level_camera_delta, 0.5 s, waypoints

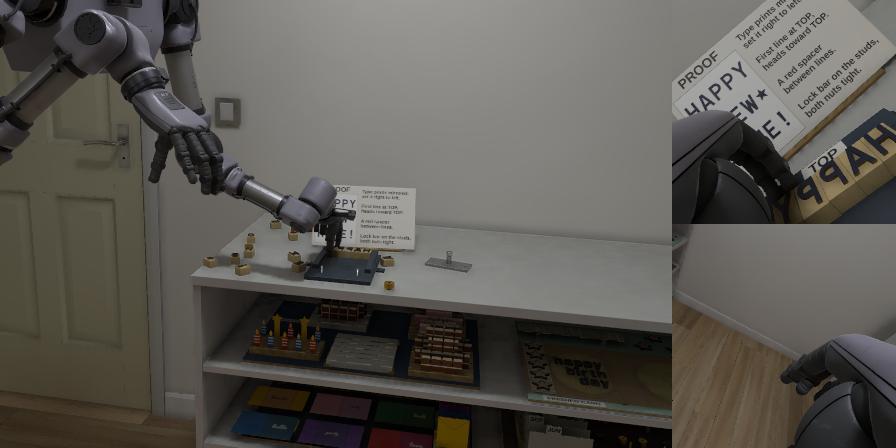R -221 213 1016, 0 100 0, 91 0 -42, 96, tips 15 -12 123, 26 105 124, 5 106 125, -16 106 122, -40 102 103. L 11 526 1710, 3 98 21, -19 21 -96, 35, tips 14 -21 124, 23 -70 125, 5 -72 125, -12 -43 55, -28 -41 51. Base. Camera 558, 1 26 97, 100 -4 0

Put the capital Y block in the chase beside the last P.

R500500500 L493483504499500500501t500500500i500499500m500499500r500501503l500501502 B500500500
